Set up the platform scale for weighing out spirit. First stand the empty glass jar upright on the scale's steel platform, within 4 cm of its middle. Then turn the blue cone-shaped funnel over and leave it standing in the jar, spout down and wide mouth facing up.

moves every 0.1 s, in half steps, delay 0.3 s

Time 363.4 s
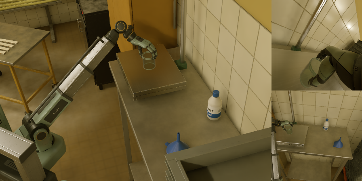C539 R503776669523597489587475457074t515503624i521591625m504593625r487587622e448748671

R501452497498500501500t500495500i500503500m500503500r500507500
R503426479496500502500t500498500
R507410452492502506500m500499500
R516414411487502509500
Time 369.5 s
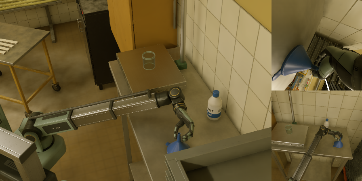C539 R535793522450526418585500448018t515531623i521563625m504566624r487567622e512783579

Rm500494500r500494500
Rm500495500r500494500
Rt500499500m500495500r500494500
Rm500494499r500494500
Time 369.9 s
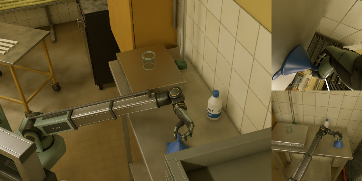C539 R535793522450526418585500448020t515528624i521565625m504560626r487559622e512783579

Rm500494499
Rt500504500i500499500m500499500r500501499
Rt501511498i500496499m500500499
Rt501516496i499493498m500499498
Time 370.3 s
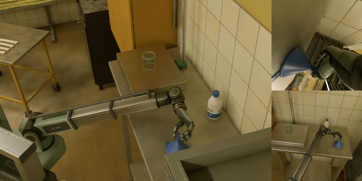C539 R535793522450526418585500448019t515525624i521565625m504555626r487553622e512783579

R499496503t501514496i499493498m500496497r501498499
R499480503t501512497i500495499m500492497r501496499
R498464505501500497500m501491497r501495498
R494454514507500487500
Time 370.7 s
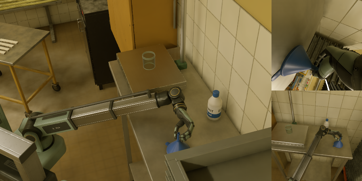C539 R535793522450526418585500448013t515531624i520559624m504557626r487556622e512783579

R489454523518498478500t500512497i500496499m501493497r500498499
R483460533527498464500r500501500
R480466539534496456500
R475470544539496449500
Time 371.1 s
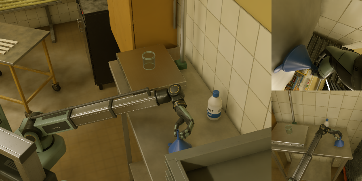C539 R534787523451531418586498448012t517530624i521560624m504555626r488552620e511777580

R473470549544496444500
R470472551546494441500t498512496
R469474554547494438500
R467480555547494438500
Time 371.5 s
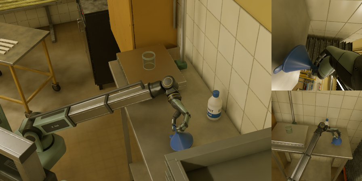C539 R532784528462553424585488449012t517531624i521560625m504555626r488553621e505768581

R465488556547496438500
R465496558550494439500t497511497
R463506559550494439500
R460516563549494437500
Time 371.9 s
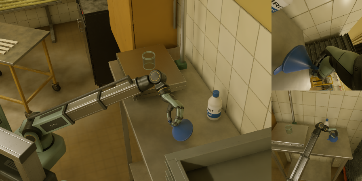C539 R528782537486579440580474447012t517531624i521560625m504555626r488554621e491759582

R459528566549494437500
R457542569549494437500
R456552572548494440500
R455562574548494440500
